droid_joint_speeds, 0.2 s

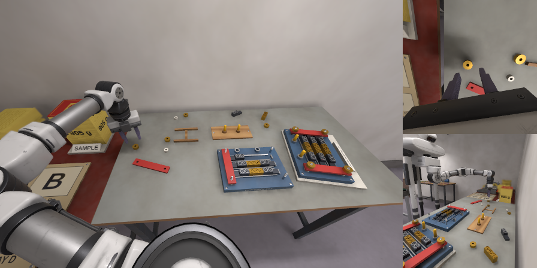R joints -70 101 93 92 79 87 -39, 741 216 71, 0 -1 -100, 29 -96 1, 43. Torso joints 609. Base. Camera 250 -12 552, 70 -11 -71, -15 -99 0

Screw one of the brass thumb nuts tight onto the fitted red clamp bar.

[0.00, -0.09, 0.08, -0.04, 0.07, -0.10, -0.01, 0.61, 0.001, 0.000, 0.000, 0.00]
